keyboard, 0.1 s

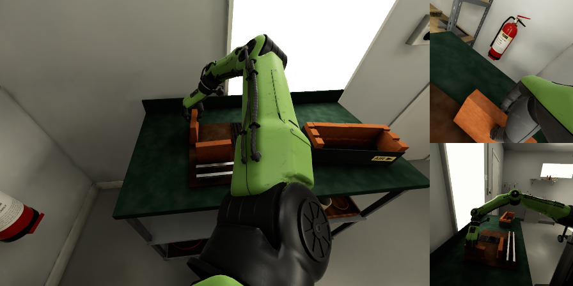R -95 455 609, 0 100 0, -98 0 -19, 19, tips 17 29 124, 20 64 125, 4 62 125, -12 60 122. Base. Head -60 45. Camera 562, 0 70 71, 100 0 0

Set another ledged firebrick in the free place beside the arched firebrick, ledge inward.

> r11 s1 x14
